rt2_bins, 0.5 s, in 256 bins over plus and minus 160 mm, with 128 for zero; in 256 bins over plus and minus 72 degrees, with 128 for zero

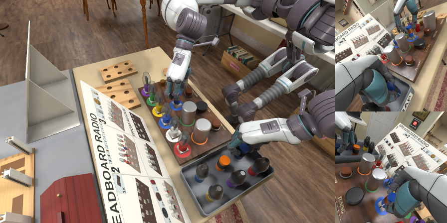R 724 182 97, 0 3 -100, 76 65 1, 21, tips 21 36 153, 30 78 155, 6 76 154. L 600 464 69, -1 0 -100, -92 40 1, 21, tips 22 -34 153, 30 -76 155, 6 -76 155. Camera 921 612 562, -21 -59 -78, -95 33 1

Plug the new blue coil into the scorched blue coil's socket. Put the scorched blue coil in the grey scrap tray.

0 128 128 119 128 128 128 242 128 128 128 128 128 128 128 128 128 128 128 128 128 128 128 242 128 128 128 128 128 128 128 128 128
